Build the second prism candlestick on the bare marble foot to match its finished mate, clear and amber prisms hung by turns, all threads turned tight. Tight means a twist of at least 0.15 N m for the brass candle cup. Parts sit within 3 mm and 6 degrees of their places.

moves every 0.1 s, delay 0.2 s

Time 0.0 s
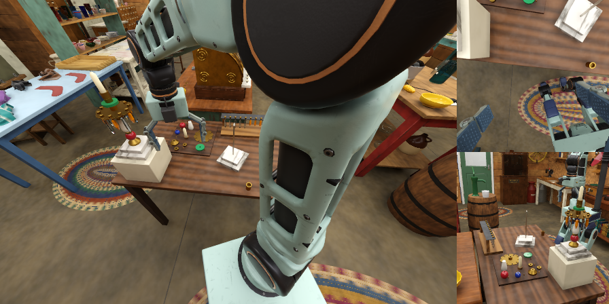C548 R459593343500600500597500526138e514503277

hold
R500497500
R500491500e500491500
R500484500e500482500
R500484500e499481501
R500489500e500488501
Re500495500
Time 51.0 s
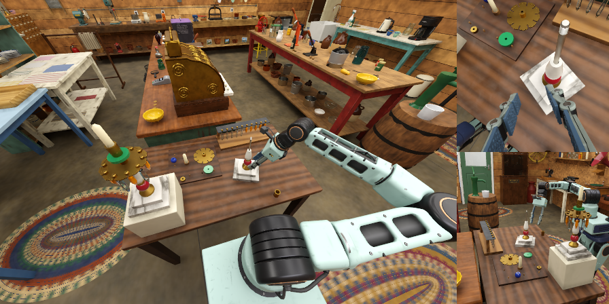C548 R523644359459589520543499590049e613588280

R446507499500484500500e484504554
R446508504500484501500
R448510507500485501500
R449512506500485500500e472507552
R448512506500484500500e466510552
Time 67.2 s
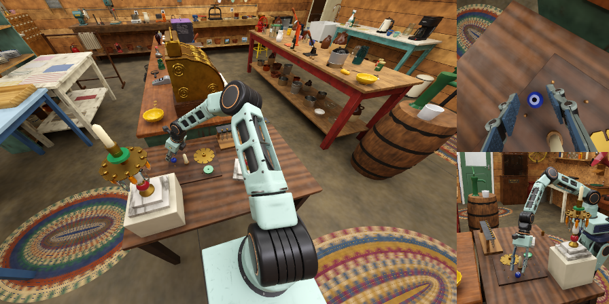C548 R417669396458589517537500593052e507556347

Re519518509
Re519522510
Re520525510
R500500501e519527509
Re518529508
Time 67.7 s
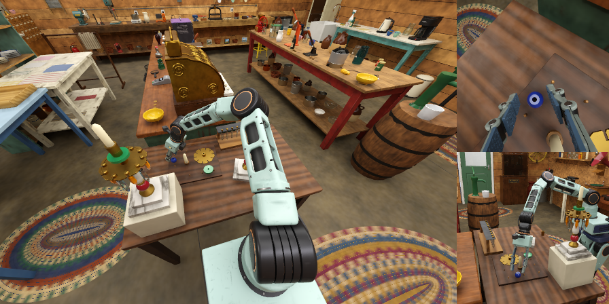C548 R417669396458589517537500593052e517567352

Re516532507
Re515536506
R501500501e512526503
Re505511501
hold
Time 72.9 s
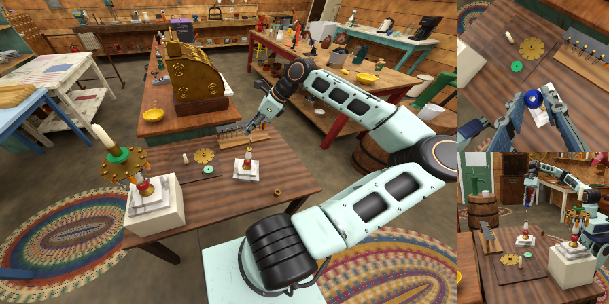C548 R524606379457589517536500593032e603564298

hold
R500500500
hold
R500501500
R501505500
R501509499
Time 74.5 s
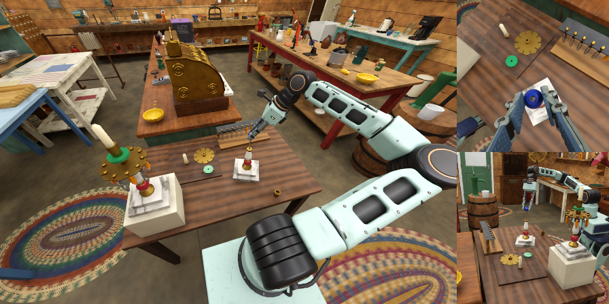C548 R526615380457589517537500593032e605569298

R500520500
R500530500
R501536500e504518500
R500530500e504516499
R500519500e502510500
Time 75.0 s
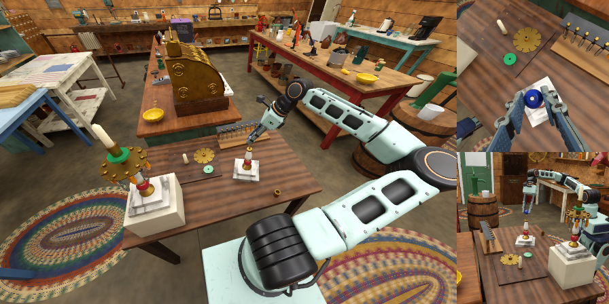C548 R526625380457589516536500593032e607574298

R500509500
R500503500500500500515
hold
hold
hold
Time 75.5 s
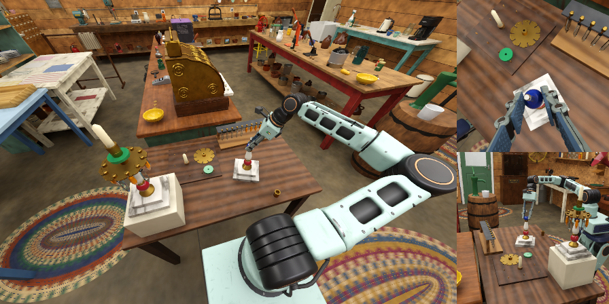C548 R526632380457589516536500593039e607577298

R502499499
R507496497
R513491495
R516486494500501499500
R514484495
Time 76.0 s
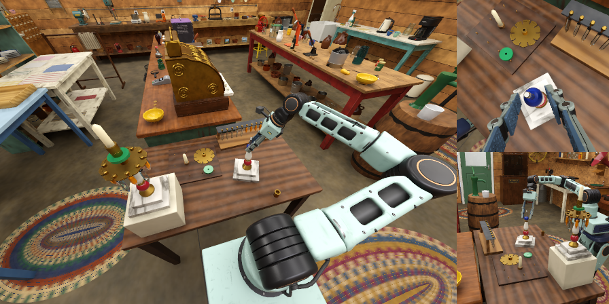C548 R528631379457589517537500593047e608577295

R499485500500502499500
R482488508499503499500
R465492515498503498500e485486531
R456497519499504498500
R453502520499506498500
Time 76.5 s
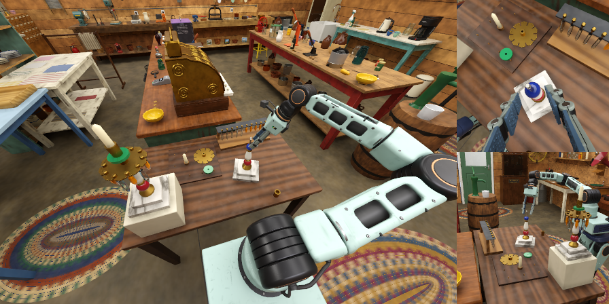C548 R527623380460590518540500592047e605570299

R453506520499506498495e472485539
R452509520499506498500e469489540
R453511520499506498500e466490538
R454514519499506498500e463492537
R455518519499507497500e462496535
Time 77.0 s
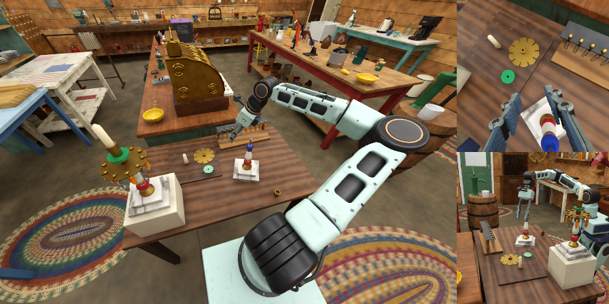C548 R498626392466592518550501586042e588562321

R457522518499507498500e461500533
R459525517499506498500e461504530
R461529517499506498500e460508529
R464533515500507498500e461512526
R469539513500506498500e464516523
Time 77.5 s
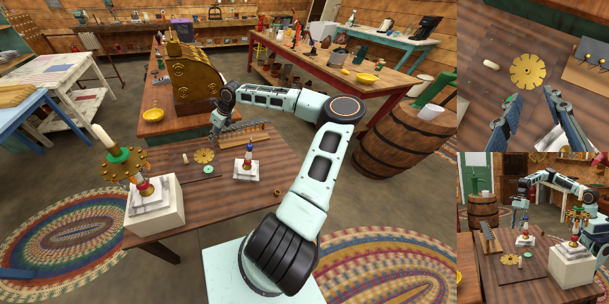C548 R477637401473594518559501581042e565563340

R474543511499505498500e468519519
R481545509499505498500e473521516
R488544506500505498500e480522512
R494534503
R499523501500502500500
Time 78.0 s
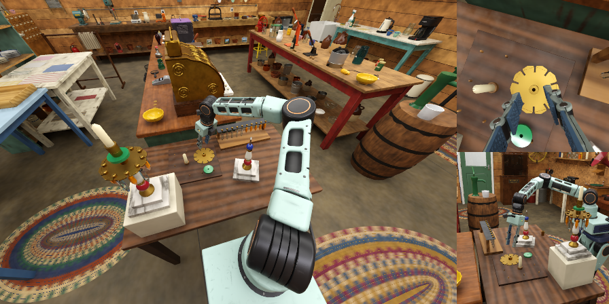C548 R462659407479596519567500574042e549573350

R501511500
hold
hold
hold
hold
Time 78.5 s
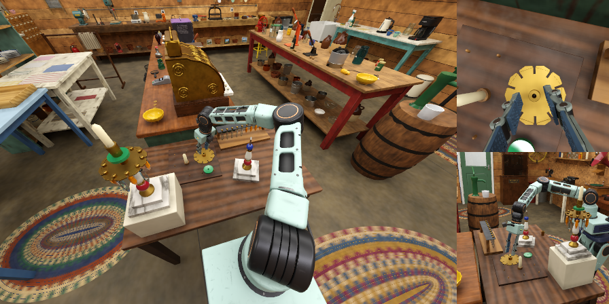C548 R461668408480596519569500572042e547576351

hold
R500505501
R499511501500500499500
R499516501
R499517501
R500513500
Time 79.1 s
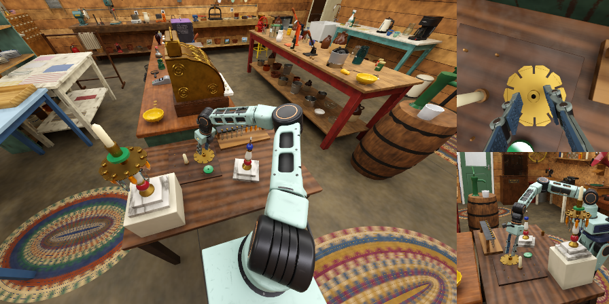C548 R461671408481596519569500572042e546578352

R500509500
R500505500e500506501
hold
hold
hold
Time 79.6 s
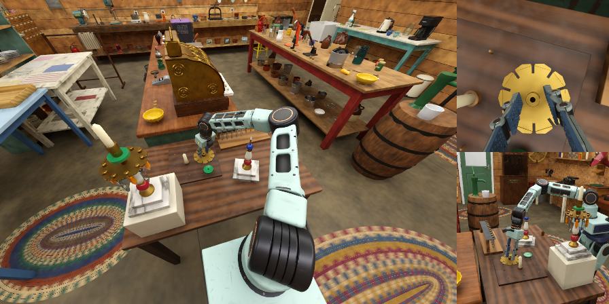C548 R461677408481596519569500572042e546581352

R500500500500500500474
hold
hold
hold
hold
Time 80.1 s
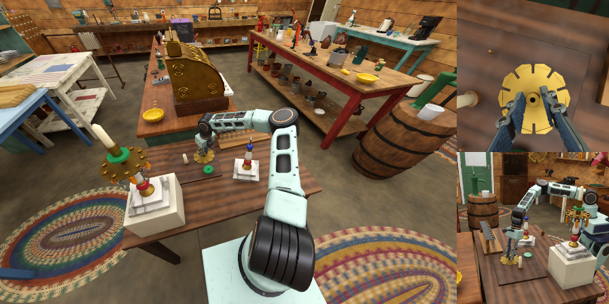C548 R461676408481596519569500572023e546581352

hold
R501496500
R501489500500500500490
R501478498500501500500
R504469495501502500500
R509462489500503500500e513477492
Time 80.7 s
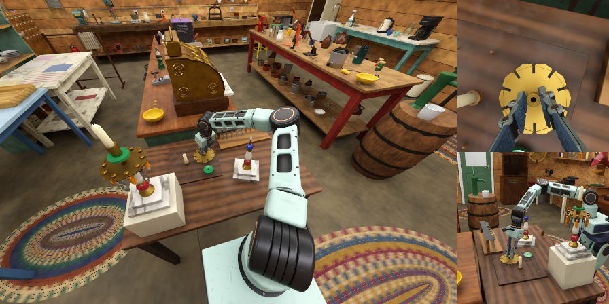C548 R461672408481596519570500572023e546578351

R515458483500505500500e521473487
R519458478500506500500e522469484
R521459476499506500500e523469481
R522459475499506500500e523469478
R523460475500507500500e523470476
